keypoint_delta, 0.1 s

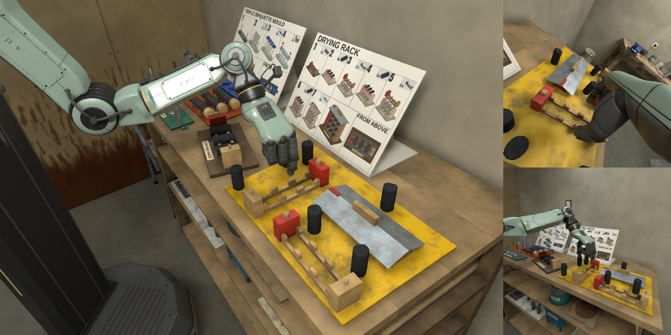R 22 537 716, 3 100 2, 48 0 -88, 40, tips 19 15 148, 20 97 150, 8 52 90, -14 49 80. Base. Camera 656, -6 61 79, 100 9 0

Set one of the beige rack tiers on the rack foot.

R513513497490500500496500493t500500500i500500500m500500500r500500499 B500500500
